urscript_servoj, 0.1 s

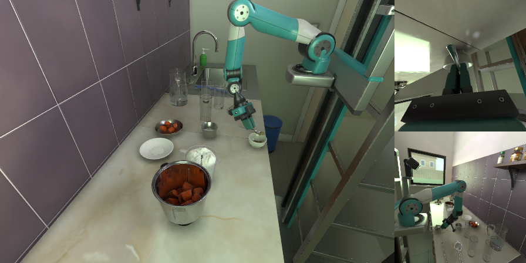R joints -13 64 124 -29 19 51, 443 78 73, -52 36 -78, -57 -82 0, 5. Torso joints 901. Camera 471 876 568, 23 -79 -57, -96 -27 -1
servoj([-0.2322, 1.1149, 2.1569, -0.5128, 0.3240, 0.8928])
rq_move(241)
set_torso([0.901])

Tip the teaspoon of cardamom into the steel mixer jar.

servoj([-0.2616, 1.0961, 2.1406, -0.5440, 0.3147, 0.9647])
rq_move(255)
